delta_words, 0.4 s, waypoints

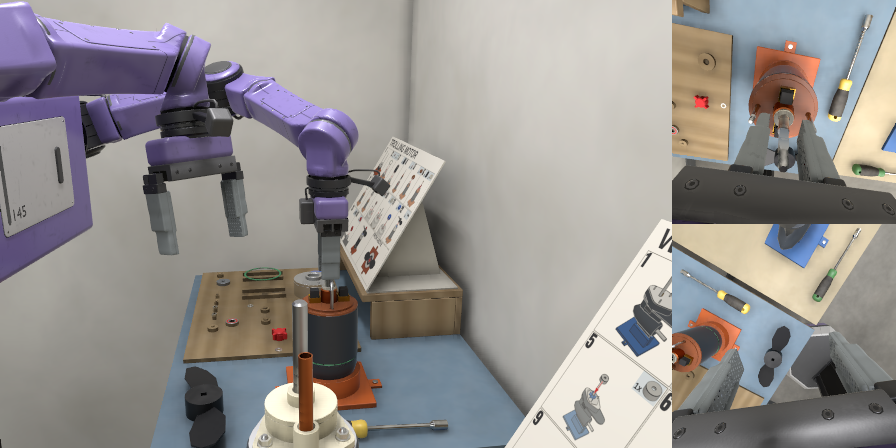R -163 200 686, 13 98 -12, -66 0 -75, 94. L -11 313 888, 0 100 0, 14 0 -99, 32. Base. Camera 535, 0 26 97, 100 0 0

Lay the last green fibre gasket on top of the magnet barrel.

R right 0 L left 10 up 72 away 29 tipaway 1 cw 2 tipright 4 B500500500
